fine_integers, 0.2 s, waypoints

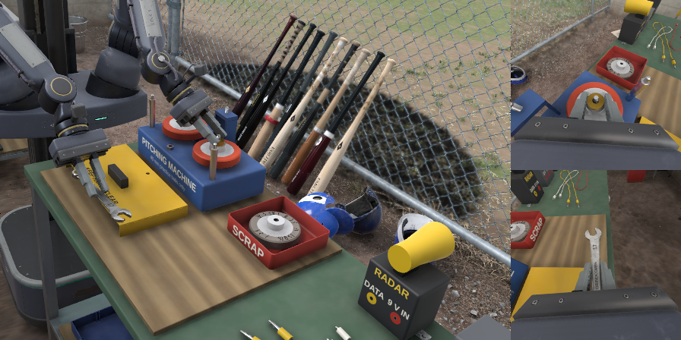R 675 -120 128, 74 11 -66, 14 -99 0, 17. L 612 202 161, 66 43 -61, 54 -84 -1, 31. Base. Camera 1578 -410 736, -69 53 -50, 55 83 11
67465,-11962,12781,-28019,-2020,-12662,1698,61234,20166,16133,-25075,-7345,-12233,3087,0,0,0

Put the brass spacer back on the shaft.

67466,-11958,12812,-28015,-2023,-12676,12,61169,20261,16061,-25071,-7347,-12220,4399,1,-5,-3
